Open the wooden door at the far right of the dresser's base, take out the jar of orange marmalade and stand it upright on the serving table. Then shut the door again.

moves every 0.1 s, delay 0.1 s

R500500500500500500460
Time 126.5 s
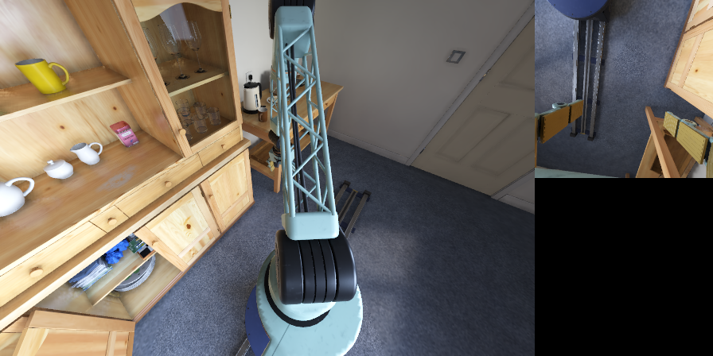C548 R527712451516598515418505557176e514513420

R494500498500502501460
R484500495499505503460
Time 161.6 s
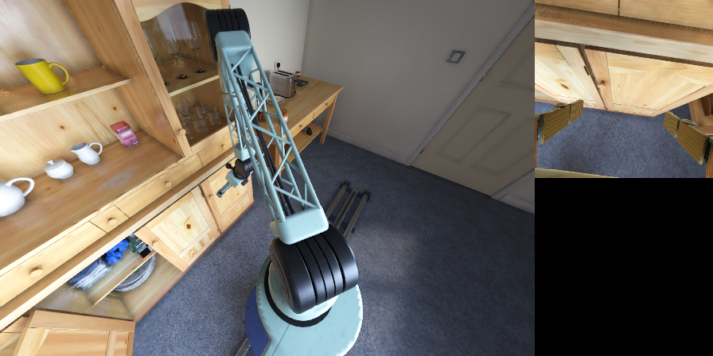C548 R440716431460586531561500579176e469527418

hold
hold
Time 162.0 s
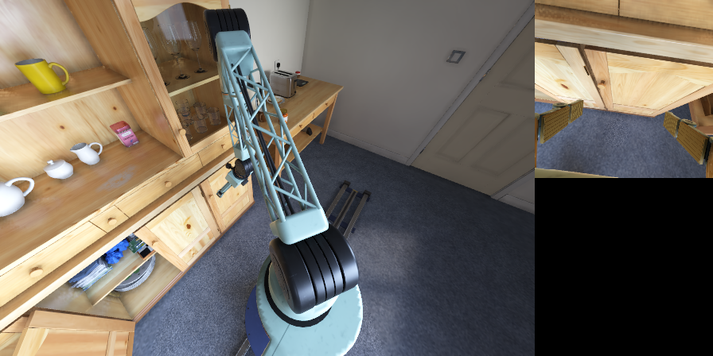C548 R440716431460586531561500579176e469527418

done
